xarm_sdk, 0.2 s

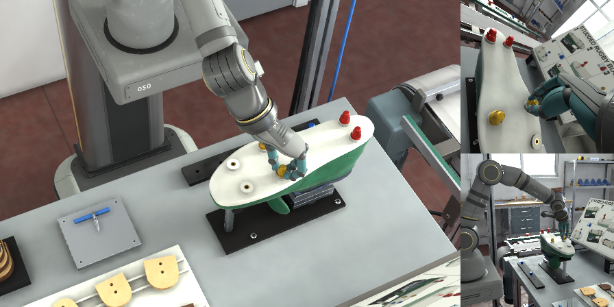R 528 62 200, 0 0 -100, 81 58 -1, 7, tips 11 28 104, 20 46 105, 5 50 106. Base. Camera 1104 -370 1223, -51 29 -81, 44 90 5
arm.set_servo_cartesian([527.9, 62.3, 200.1, -179.7, 0.0, 125.7])
arm.set_gripper_position(76)
arm.move_thumb(11.4, 27.9, 104.2)
arm.move_index(20.1, 45.6, 105.3)
arm.move_middle(5.3, 49.8, 105.8)
base.move(0.0, 0.0, 0.0)

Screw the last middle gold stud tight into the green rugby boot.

arm.set_servo_cartesian([527.3, 62.4, 198.8, -179.7, 0.1, 101.2])
arm.set_gripper_position(0)
arm.move_thumb(12.7, 40.3, 100.3)
arm.move_index(19.0, 41.6, 104.0)
arm.move_middle(4.8, 40.3, 101.4)
base.move(-0.1, 0.0, 0.0)
